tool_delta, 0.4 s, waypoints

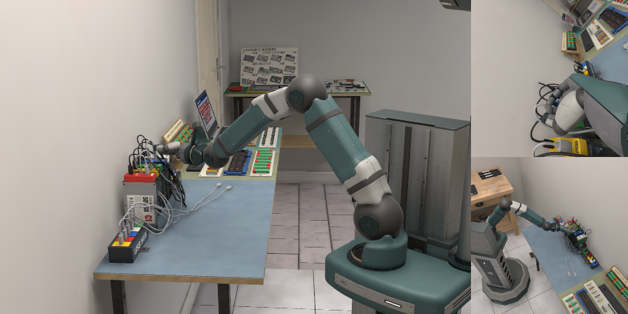R -269 455 1638, -100 -7 4, 1 30 96, 0, tips 17 39 106, 19 52 109, 7 45 62. Base. Camera 681, -1 29 96, 100 2 0

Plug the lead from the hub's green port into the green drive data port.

R493502499497496511500t502507496i502493495m500500500 B500500500
